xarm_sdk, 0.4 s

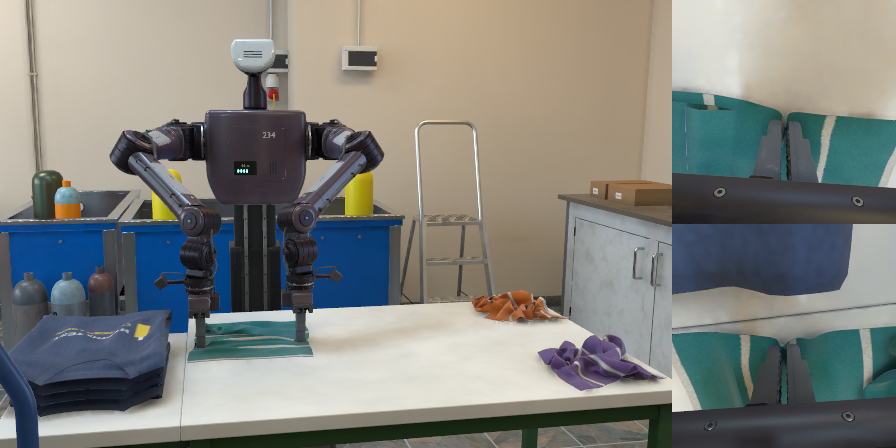R 549 -157 814, -1 0 -100, -100 0 1, 5. L 541 78 814, -1 0 -100, 100 0 -1, 4. Base. Camera 2176 -100 1349, -97 16 -16, 16 99 0
right.set_servo_cartesian([549.2, -157.1, 813.6, 179.3, 0.2, -90.3])
right.set_gripper_position(35)
left.set_servo_cartesian([541.3, 77.6, 813.7, -179.1, 0.1, 89.9])
left.set_gripper_position(34)
base.move(0.0, 0.0, 0.0)

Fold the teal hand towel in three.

right.set_servo_cartesian([545.7, -158.5, 811.7, 178.9, 0.1, -90.4])
right.set_gripper_position(51)
left.set_servo_cartesian([538.5, 78.7, 811.3, -178.7, -0.1, 89.8])
left.set_gripper_position(50)
base.move(-0.1, 0.0, 0.0)
